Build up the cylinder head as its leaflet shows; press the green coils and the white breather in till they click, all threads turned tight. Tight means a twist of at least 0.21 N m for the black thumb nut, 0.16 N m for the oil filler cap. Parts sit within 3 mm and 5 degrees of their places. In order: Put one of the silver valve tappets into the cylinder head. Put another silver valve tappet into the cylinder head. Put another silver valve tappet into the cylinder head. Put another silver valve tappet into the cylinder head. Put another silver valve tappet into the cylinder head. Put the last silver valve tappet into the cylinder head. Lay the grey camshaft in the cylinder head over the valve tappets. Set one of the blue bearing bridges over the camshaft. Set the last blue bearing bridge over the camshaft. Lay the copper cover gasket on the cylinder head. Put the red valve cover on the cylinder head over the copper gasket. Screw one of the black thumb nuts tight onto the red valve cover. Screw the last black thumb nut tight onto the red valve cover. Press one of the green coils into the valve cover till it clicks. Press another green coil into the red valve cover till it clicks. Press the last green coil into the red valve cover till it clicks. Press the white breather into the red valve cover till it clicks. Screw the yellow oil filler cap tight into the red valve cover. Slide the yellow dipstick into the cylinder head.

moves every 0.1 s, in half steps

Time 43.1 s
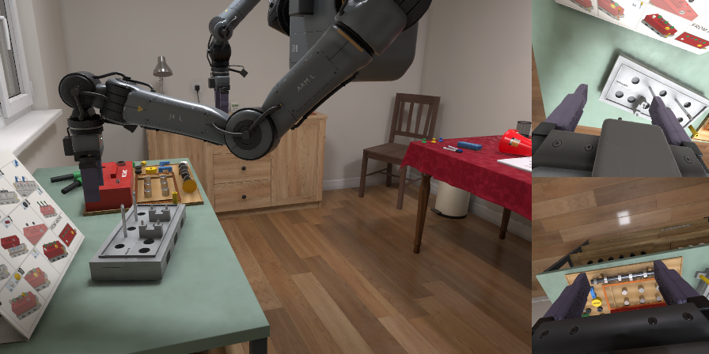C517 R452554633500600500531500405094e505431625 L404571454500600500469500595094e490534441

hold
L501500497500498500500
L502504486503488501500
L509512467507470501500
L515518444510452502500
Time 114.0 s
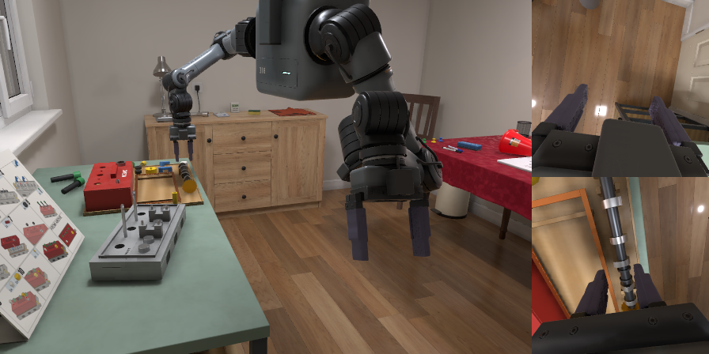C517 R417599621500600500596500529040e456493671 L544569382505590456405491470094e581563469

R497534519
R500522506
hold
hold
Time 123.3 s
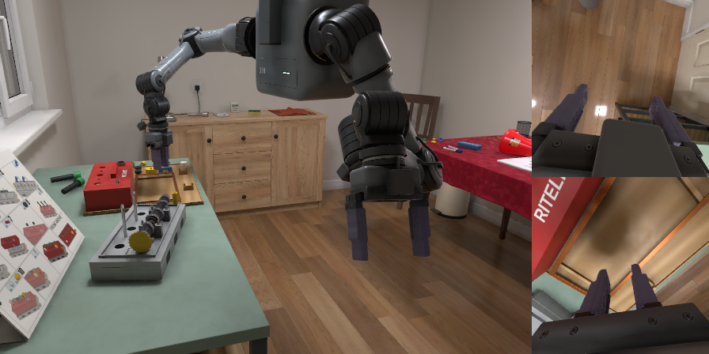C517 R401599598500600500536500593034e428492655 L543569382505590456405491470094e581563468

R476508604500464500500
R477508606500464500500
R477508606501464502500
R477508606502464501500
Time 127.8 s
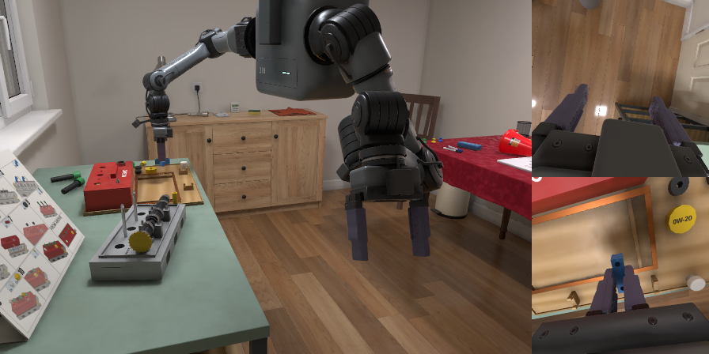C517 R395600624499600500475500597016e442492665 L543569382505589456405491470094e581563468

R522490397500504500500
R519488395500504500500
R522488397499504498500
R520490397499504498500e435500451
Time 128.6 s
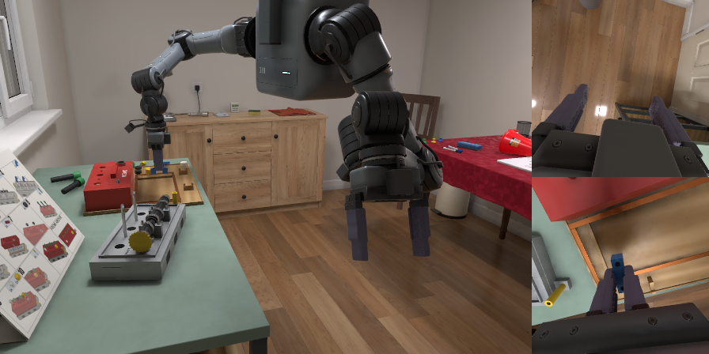C517 R404595577500600500482500598016e416494642 L543569382506589456405491470094e581562469

R520490397498504501500e443500414
R520488397499504498500
R519488395500506500500
R522490397
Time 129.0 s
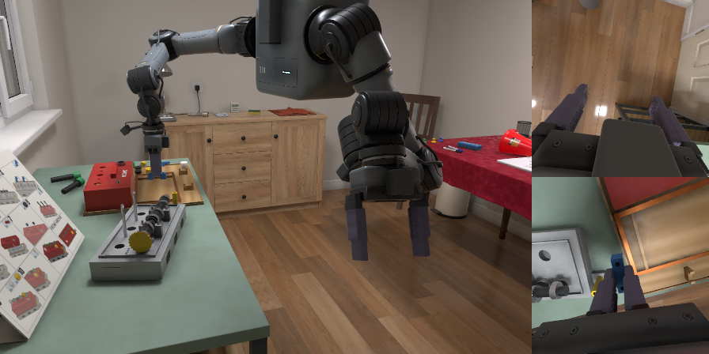C517 R408593554500600500486500599016e404495621 L543569382506589456405491470094e581562469

R522490399500504500500
R520488397e474484389
R519488395500504500500e481476385
R520488397500506500500e491488392
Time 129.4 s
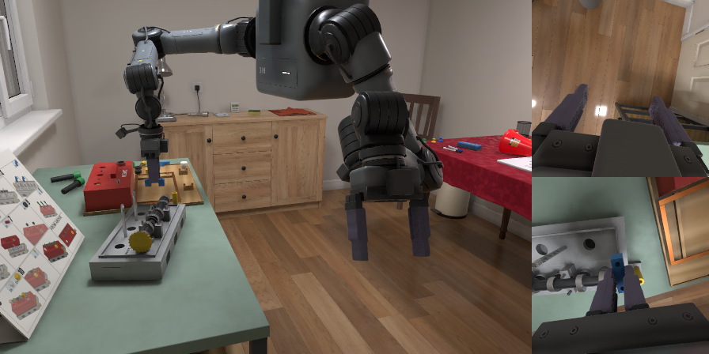C517 R413590531499600500489500599016e398493596 L543569382506589456405491470094e581562469

R522490399e500494394
R522490397498504501500e505478391
R519488395498504501500e512478393
R520488397500504500500e523492401
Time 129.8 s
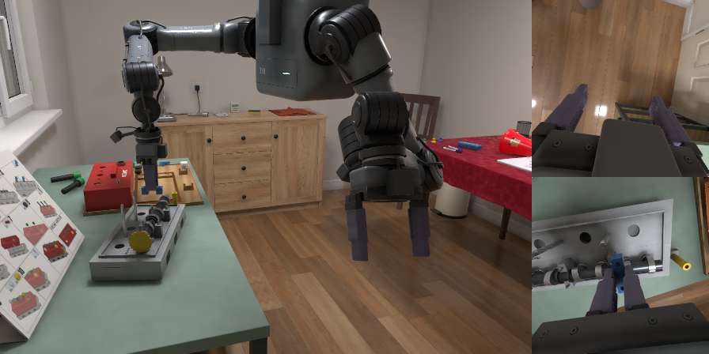C517 R418588508499600500492500600016e400489572 L543569382506590456405491470094e581563468

R522490397500504500500e530500405
R521494403500504500500e535492408 Le497502503
R517506417498504501500e534488420
R510520439e530502442
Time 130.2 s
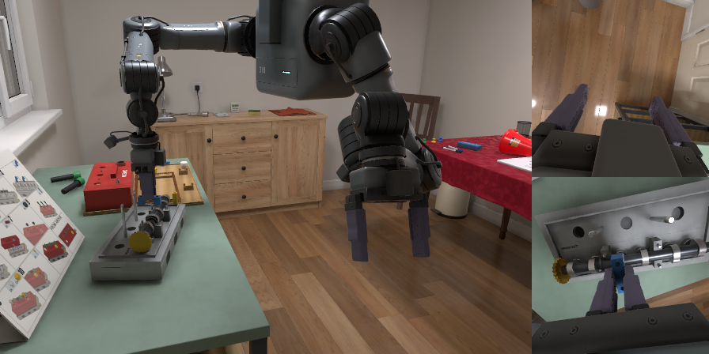C517 R422587486500600500495500600016e407488552 L543569382506590456405491470094e581563469

R505528465
R503534487
R501524498500500500500
hold
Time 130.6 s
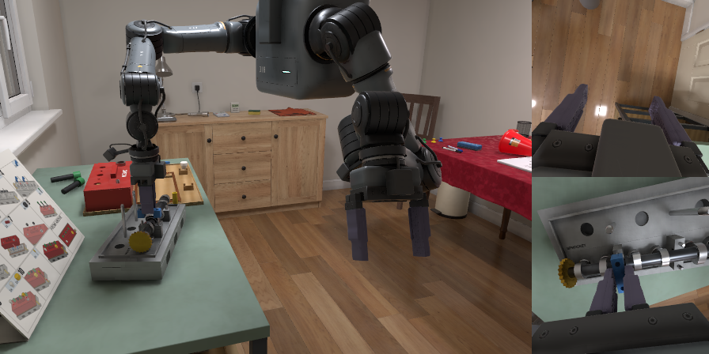C517 R423593482500600500496500600016e410492546 L543569382506590456405491470094e581562469

hold
hold
R500510500
R500520500
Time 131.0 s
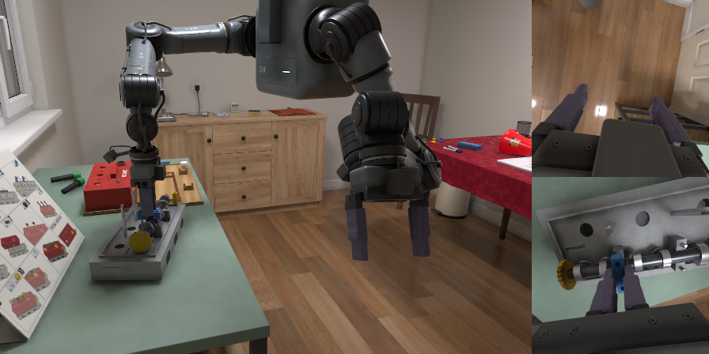C517 R423595482500600500496500600016e410492546 L543569382505590456405491470094e581562469

R500524500
R500522500
hold
R500504500
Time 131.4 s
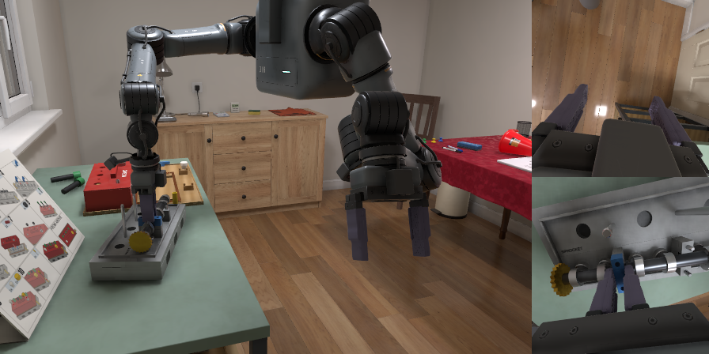C517 R423598482500600500496500600016e411495546 L543569382505590456405491470094e581562469

hold
R500502500500502500500
hold
R500502500500500500500
R500502500500500500510
R500502500500500500505
hold
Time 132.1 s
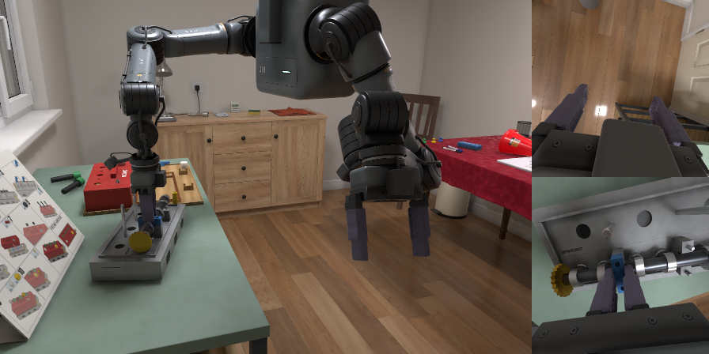C517 R423598482500600500496500600016e411495546 L543569382505590456405491470094e581562469

hold
hold
hold
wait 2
R499480504
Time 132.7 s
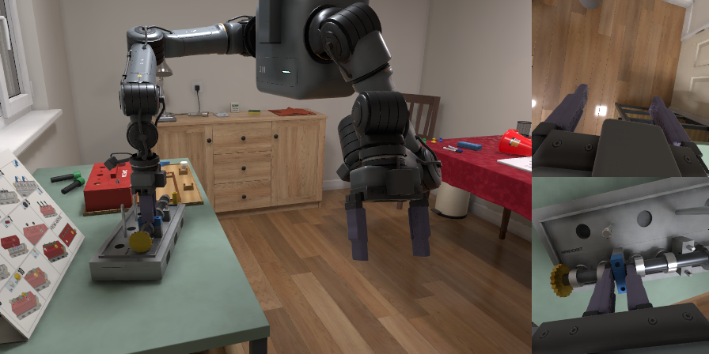C517 R423599482500600500496500600021e411495546 L543569382505590456405491470094e581562469

R499462511
R493462529500498500500
R489474551500494500500
R484488577501488502500
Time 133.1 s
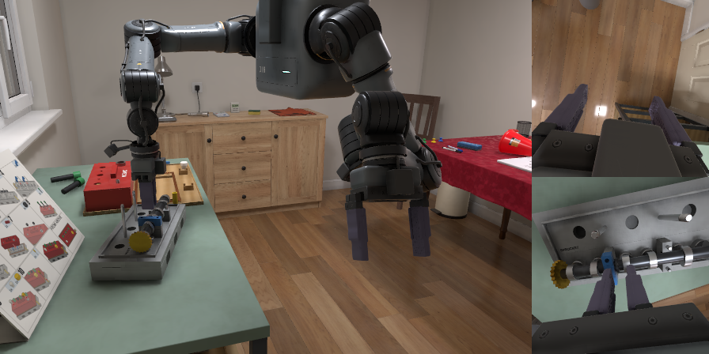C517 R422591488500600500494500600021e407490553 L543569382505590456405491470094e581562469

R480500595501484502500e466480580
R478506601501484502500e468482588
R478506603499484502500e475486592
R478506603499482502500
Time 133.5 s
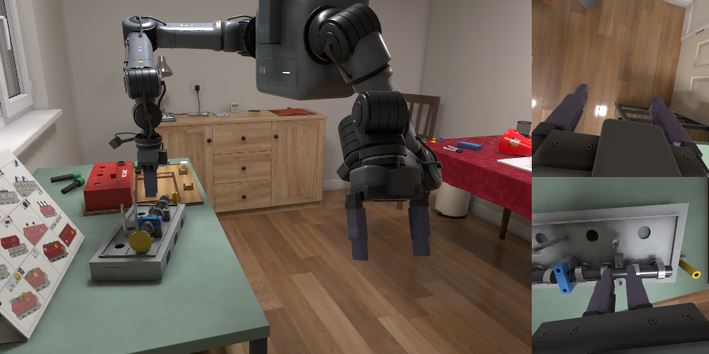C517 R417592510497600499482501598021e400486572 L543569382505590456405491470094e581563469

R478508603501482502503
R478508601501482504500
R478508601499482504504
R480508603499482502500
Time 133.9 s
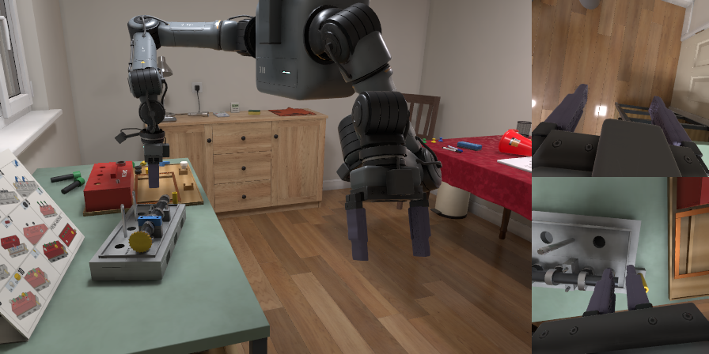C517 R412593533495600498468500595021e398485595 L543569382505590456405491470094e581563469

R480508603499484502506
R477508599499484502500e527514621
R478508601499482502500e539524626 Le503502495
R480506601499482502500e553524626
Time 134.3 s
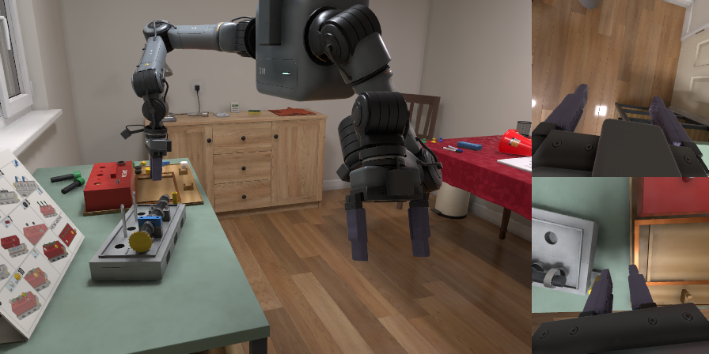C517 R407595556493600496455501590027e404488622 L543569382505590456405491470094e581563468

R478506601499482502504e564520619
R476508604499482502500
R478508603499482502500
R480508601499484502500
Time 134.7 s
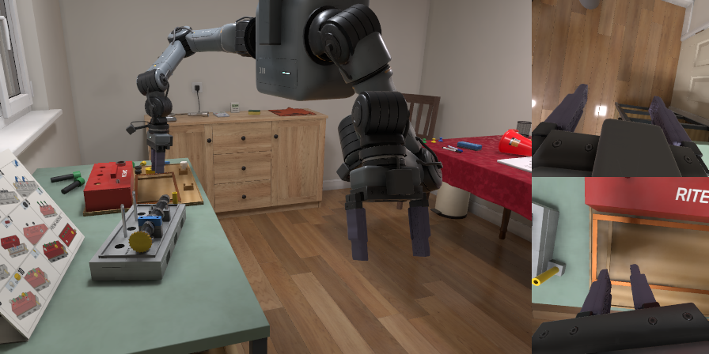C517 R403597579492599493444501583031e420491647 L543569382505590456405491470094e581563469

R480508601499484502504
R478508601499482502500
R478506601499482502500
R478506601499482502500
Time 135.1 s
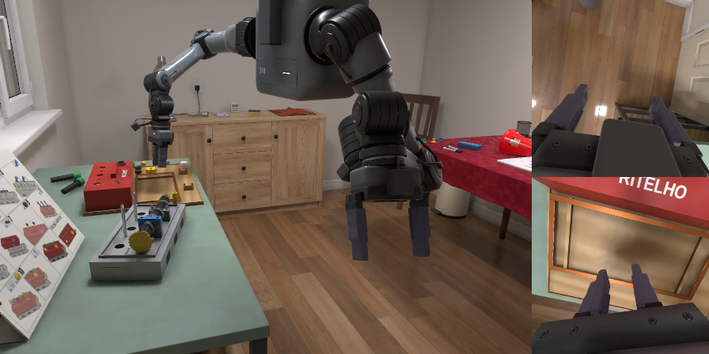C517 R398598599492599491435501576035e438493662 L543569382505590456405491470094e581563469

R478508601499482502500
R478508601497482503500
R478506601497482503500
R480508603499482502500
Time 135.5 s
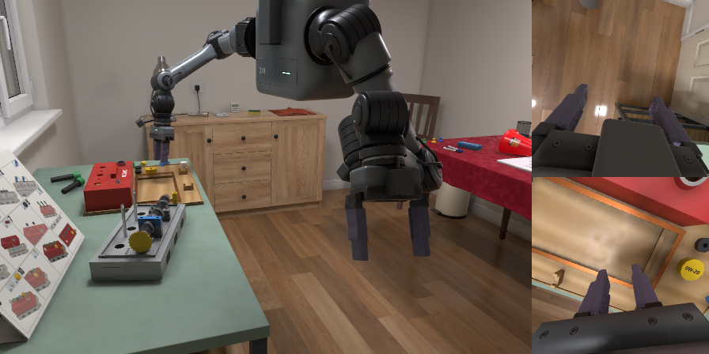C517 R393600625492599487424502565035e451493669 L543569382505590456405491470094e581563469

R478508601499482502500
R480508601499482502500
R480506601499482502500
R478506601499482502500
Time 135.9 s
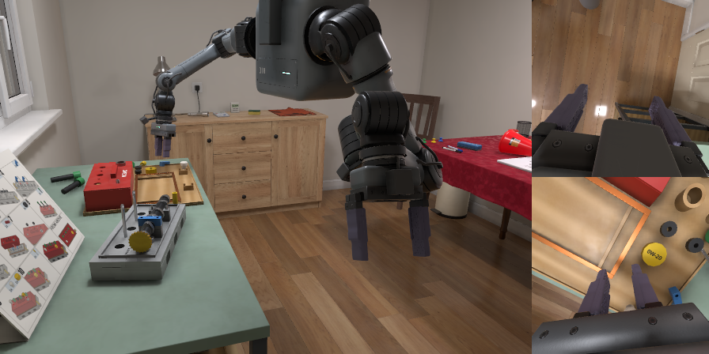C517 R389601647492598485416502554035e455491670 L543569382505590456405491470094e581563468

R478506601496482501500e486506494
R480508601496482501500
R479510599499484502500
R483518590501486502500
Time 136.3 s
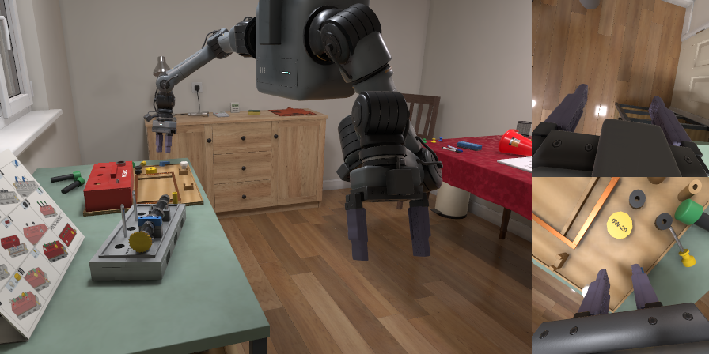C517 R384603670493598481409502542035e449492668 L543569382505590456405491470094e581563469

R485526573500490500500
R489534544500494500500
R495536520
R502524506
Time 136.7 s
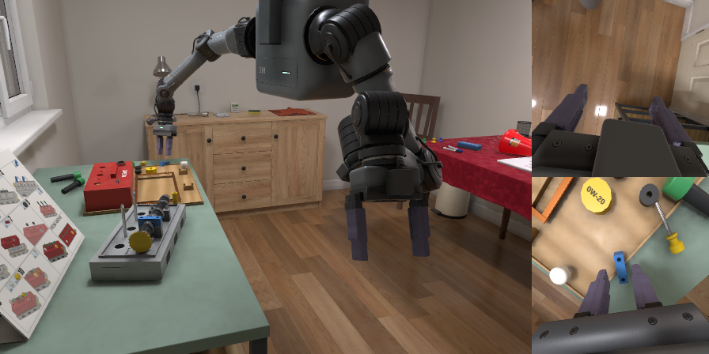C517 R381610681494598480407502537035e439494663 L543569382505590456405491470094e581563469

hold
hold
hold
R498516499501502502500
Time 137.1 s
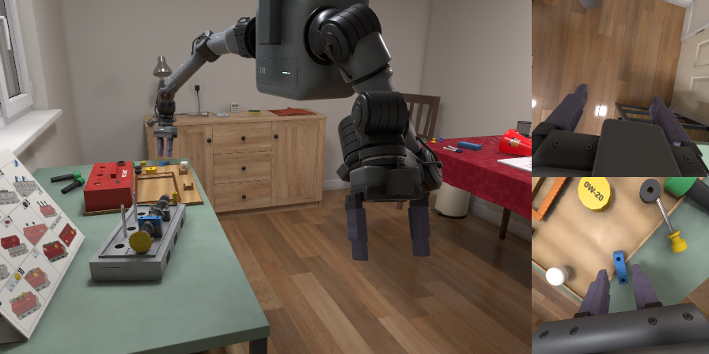C517 R382611681494598480407502537035e439495663 L543569382505590456405491470094e581563469

R497530497501502504500
R499532496
R502528499501500502500
R500516500
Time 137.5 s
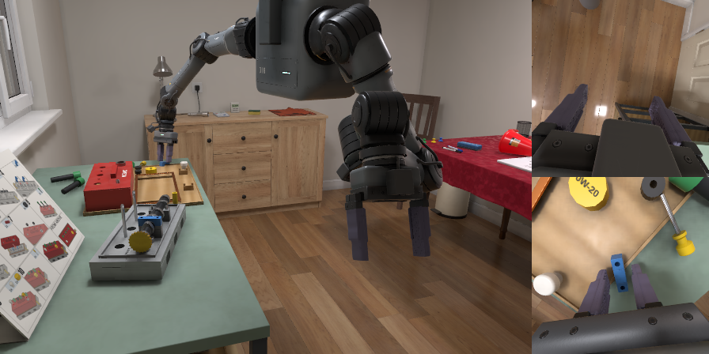C517 R381618680492598481407500537035e436497661 L543569382505590456405491470094e581563469

hold
hold
R501500502500500500493
hold
R500500500
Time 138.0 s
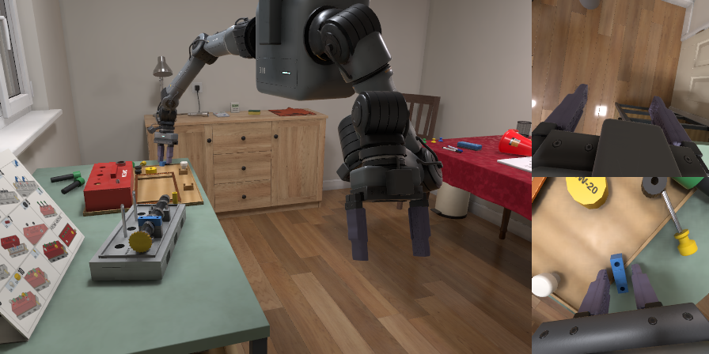C517 R381618681492598481407500537029e436497661 L543569382505590456405491470094e581563469

hold
R500500500500500500493
hold
R500500500500500500493
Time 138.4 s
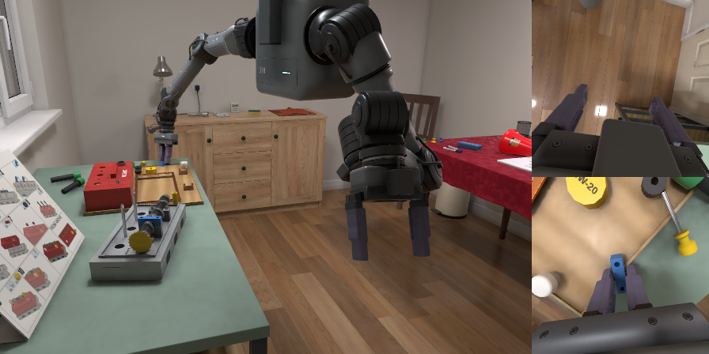C517 R381618681492598481407500537016e436497661 L543569382505590456405491470094e581563469

hold
R500500500500500500494
hold
R500500500500500500494
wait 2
R501478498
R502458491
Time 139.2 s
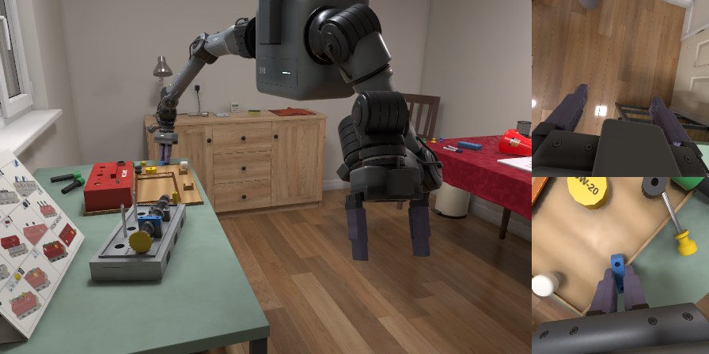C517 R381616680492598481407499538016e437496662 L543569382505589456405491470094e581563469

R507454471500504500500
R511460449499508498500e543476528
R517472425501512498500
R522480407503518497500
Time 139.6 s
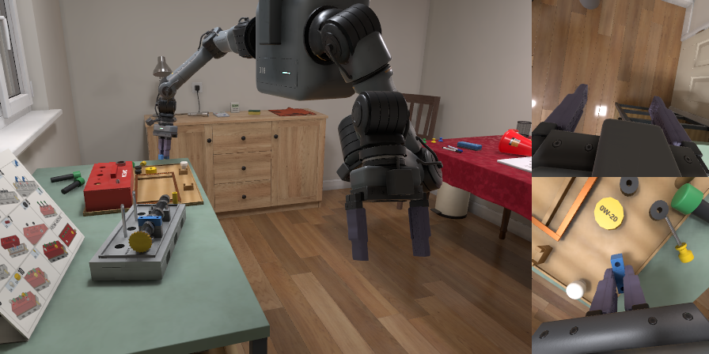C517 R384608670491598483410500543016e447491667 L543569382505590456405491470094e581563469

R522484397502520499500
R522486397501520498500
R522486397501520498500
R522486399501520498500
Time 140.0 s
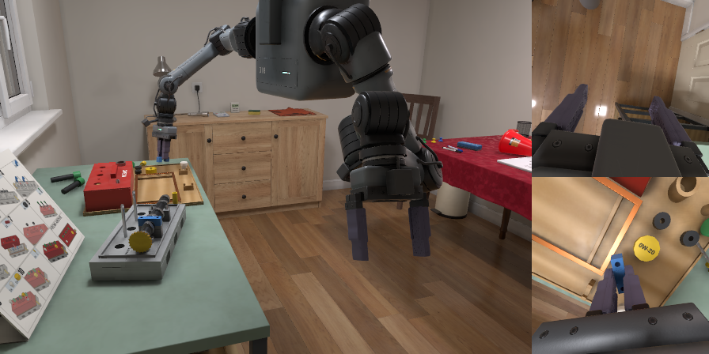C517 R389604647490599487418499557016e453489670 L543569382505589456405491470094e581563469

R524488398501520498500
R524488398503520497500e485508492
R524486398503520497500e476512490
R524486398501520498500e467512484
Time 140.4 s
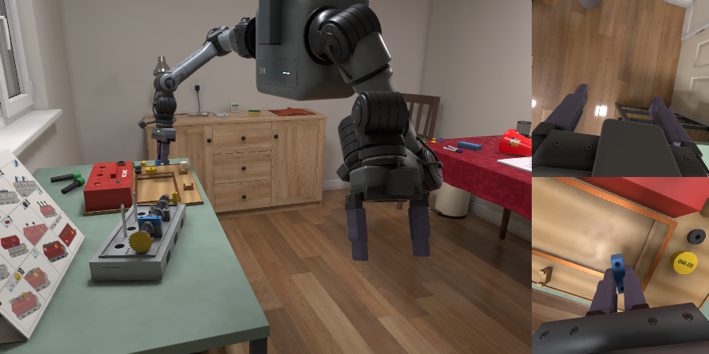C517 R394601624490599490427499569016e450490668 L543569382506589456405491470094e581563469

R524488398501520496500
R524488398501520496500
R524486398501520498500
R524486398503520497500
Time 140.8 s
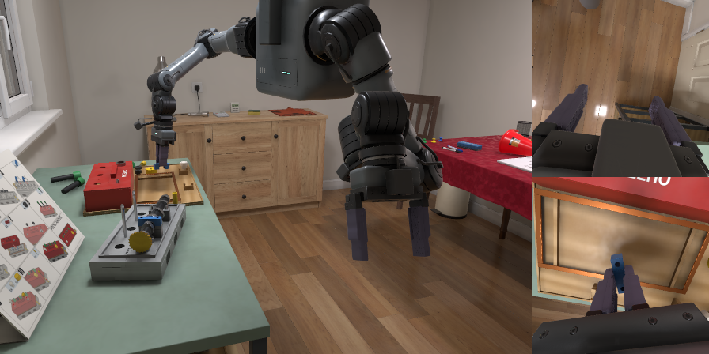C517 R400598601490599493439500579016e438492662 L543569382506589456405491470094e581563469

R524486398503520495500
R524486398501520496500
R524486398501520496500e421510422
R524488398501520496500e419500408
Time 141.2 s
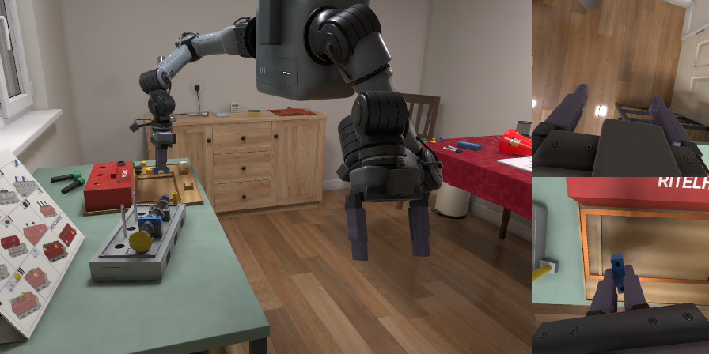C517 R405595579493600496451500587016e420495647 L543569382506589456405491470094e581563469

R522486399501520498500e425500400
R524486398501520498500e434506396
R526486398501520496500e443504389
R524486398501520496500e452502386
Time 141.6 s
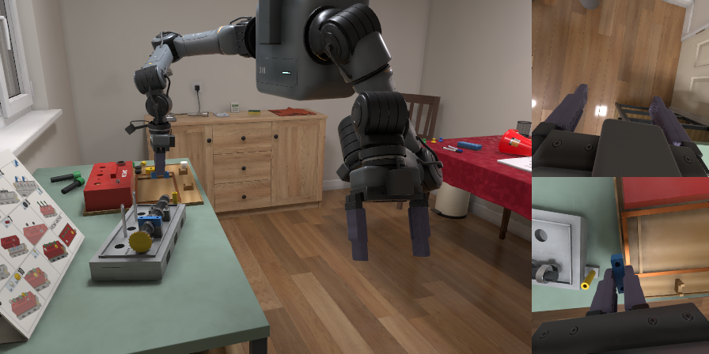C517 R410593558494600498463500593016e405496624 L543569382506590456405491470094e581563469

R522486399501520496500e461486378
R524486398501520496500e469476378
R524486398501520496500e480478381
R524486398499520496500e491474382
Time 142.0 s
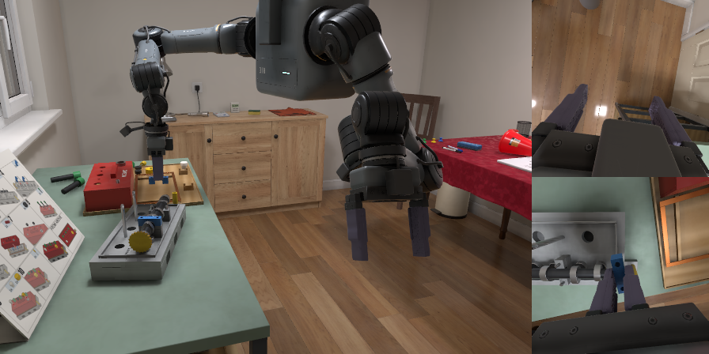C517 R416589533498600500480500598016e398492597 L543569382506589456405491470094e581562469

R524486398499520498500e499478388
R523490402499520498500e506494399
R521504416499516496500
R514518436499508498500
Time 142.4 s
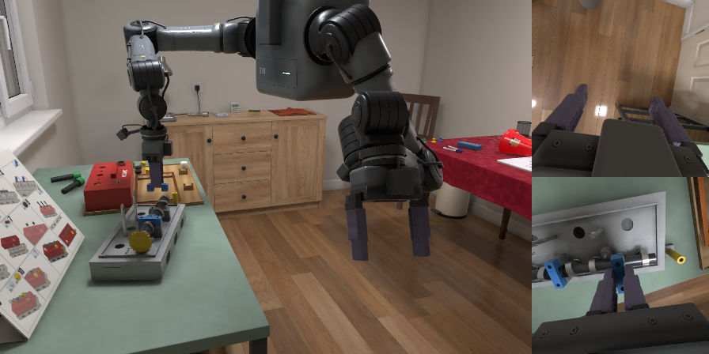C517 R421588511500600500494500600016e399490575 L543569382506589456405491470094e581563468

R507530465500504500500
R503534487
R501522498
hold
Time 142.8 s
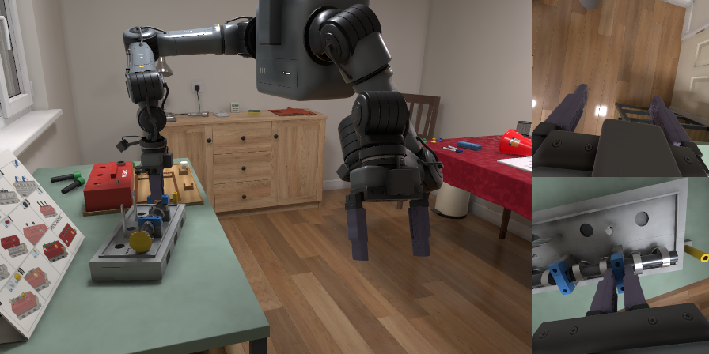C517 R422594507500600500496500600016e401495569 L543569382506590456405491470094e581563468

hold
R499510502
R499520502502500499500
R501524502
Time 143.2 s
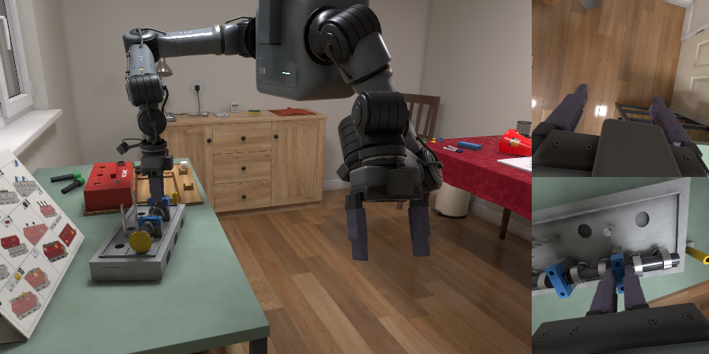C517 R422596507500600501496499600016e401496569 L543569382505590456405491470094e581563468

R500520500
R500512500
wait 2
R500502500500500500510
R500502500500500500505
hold
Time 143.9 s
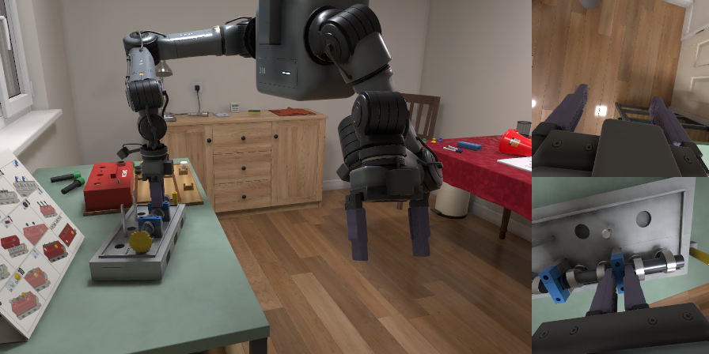C517 R422599507500600501496499600016e401498568 L543569382505590456405491470094e581563468

hold
hold
hold
hold
hold
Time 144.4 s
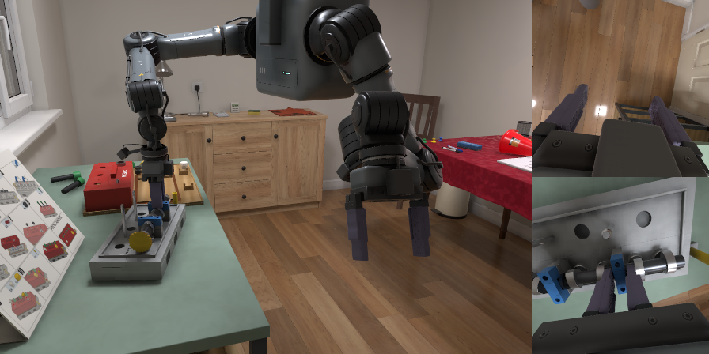C517 R422599507500600501496499600021e401498568 L543569382505590456405491470094e581563468

R499480502
R498462509500502500500
R497466528500508500500
R495480549500518500500
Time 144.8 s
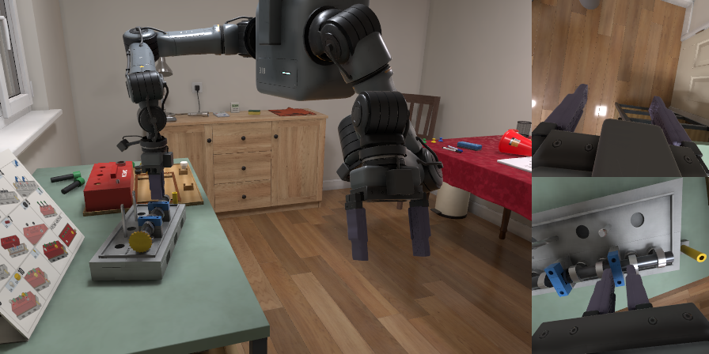C517 R422593510500600501499499600021e400495572 L543569382505589456405491470094e581563468

R492494571500526500500e488490570
R490504586500532500500
R488512594500536500500
R491514596500536500503
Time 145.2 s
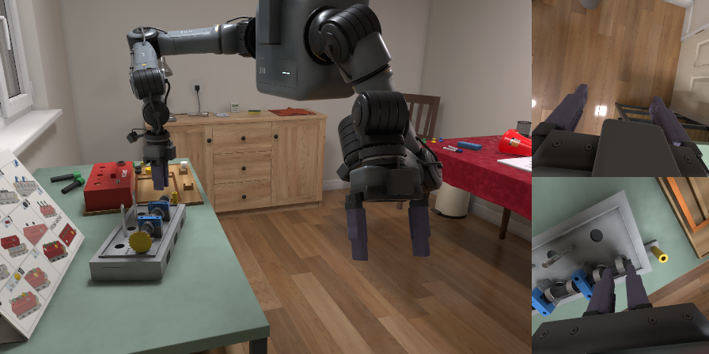C517 R420593528500600501523499597021e398494590 L543569382505590456405491470094e581563469

R490514594500536500500
R488514592500536500504
R488514594500536500500
R490514594500536500503e527496598
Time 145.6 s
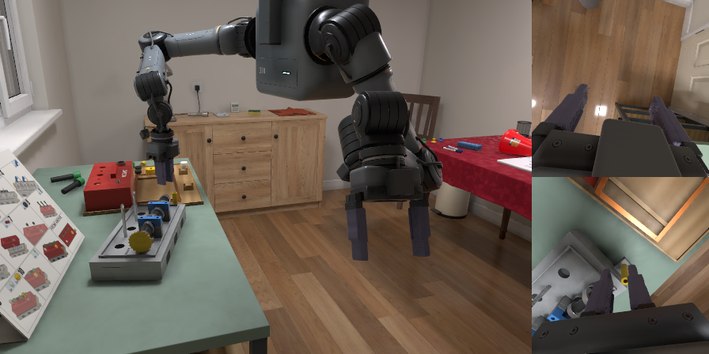C517 R417596549500600500549500587025e401496613 L543569382505590456405491470094e581563469

R488514592500536500500
R487514591500534500500
R490516594500534500500
R490514594500536500500
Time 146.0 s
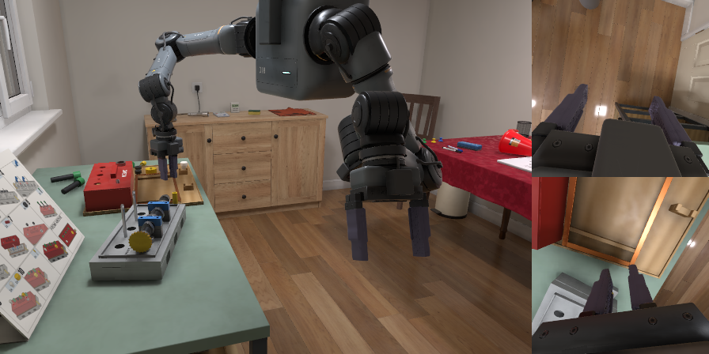C517 R415600569500600500570500571026e411496634 L543569382505590456405491470094e581563469

R488514594500536500500
R488514592500536500500
R488514594500536500500
R490516592500534500500
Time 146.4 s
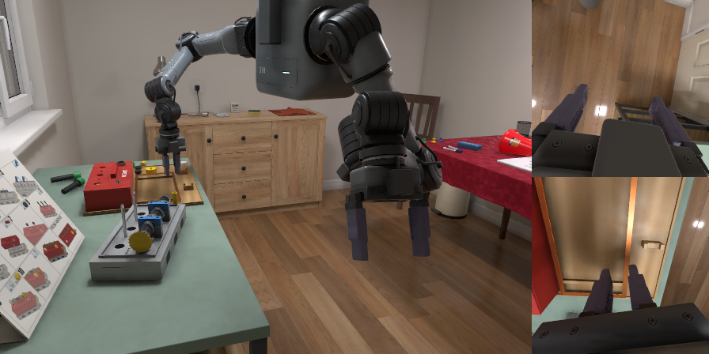C517 R412603591500600500588500548026e425495652 L543569382505590456405491470094e581563469

R489524582500532500500
R490534569500528500500
R495538543500518500500
R499536519
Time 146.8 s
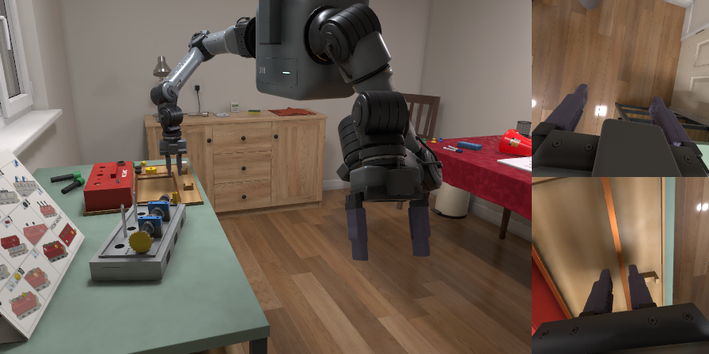C517 R410610606500600500596500530026e434494659 L543569382505590456405491470094e581563469

R499522504
hold
R500500500
hold
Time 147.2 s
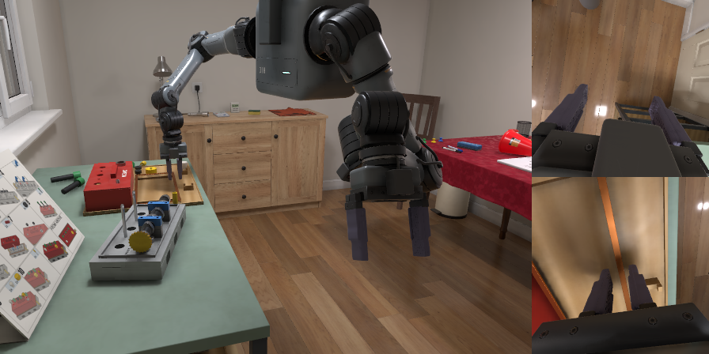C517 R410613606500600500596500529026e433495659 L543569382505590456405491470094e581563469

R499502498
R499516498
R502530499501500502500
R502534499
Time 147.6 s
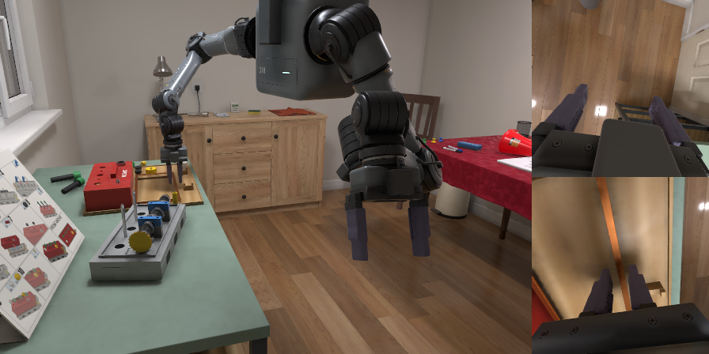C517 R410617606500600500596500529026e431496657 L543569382505590456405491470094e581563469

R500528500
R500516500
hold
hold
R500500500500500500474
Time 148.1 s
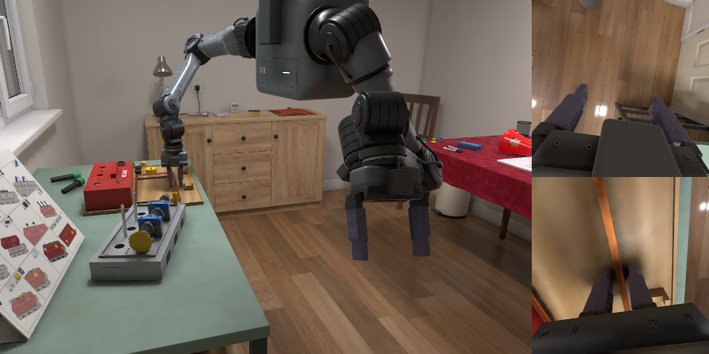C517 R410620606499600500596501529026e430497656 L543569382505590456405491470094e581563469

hold
hold
hold
hold
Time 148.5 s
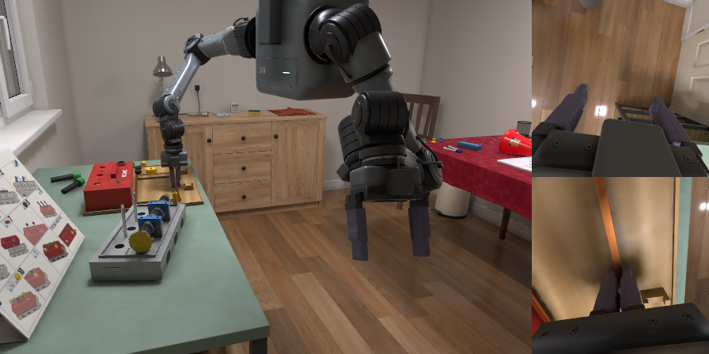C517 R410620606499600500596501529009e430498656 L543569382505590456405491470094e581563469

hold
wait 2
R500472500
R499442498
R499420490500502500500
